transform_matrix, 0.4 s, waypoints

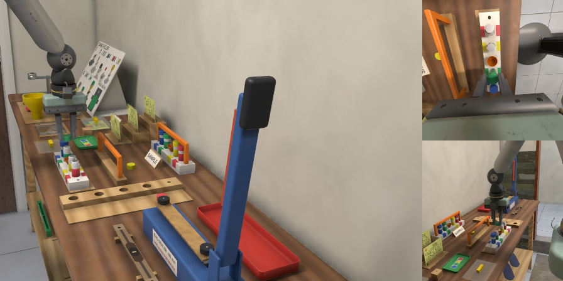R 400 7 115, 0 -1 -100, -100 -2 0, 24. Base. Camera 191 -1245 537, 45 83 -33, 88 -47 5
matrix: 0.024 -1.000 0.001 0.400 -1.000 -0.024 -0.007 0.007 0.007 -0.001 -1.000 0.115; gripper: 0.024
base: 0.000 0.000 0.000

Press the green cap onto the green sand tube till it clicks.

matrix: -0.003 -1.000 0.004 0.400 -1.000 0.003 0.001 0.024 -0.001 -0.004 -1.000 0.098; gripper: 0.000
